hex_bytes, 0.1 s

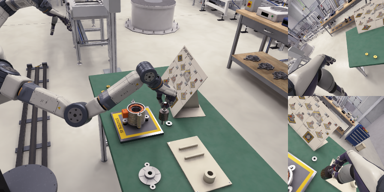R 124 645 884, 1 100 0, 93 -1 36, 4, tips 15 37 124, 24 57 126, 5 53 125, -10 43 56, -22 42 51. L -465 489 1369, 0 100 0, -71 0 -70, 96, tips 15 12 123, 21 -106 124, 4 -106 125, -13 -107 122, -28 -104 102. Camera 1714, 2 56 83, 100 -4 0

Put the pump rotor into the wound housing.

8CA78C79F7F08007A4FFF7F07F980A8047E57FD800800800800800800800800800800800800800800800000800800800800800800800800800800800800800800800
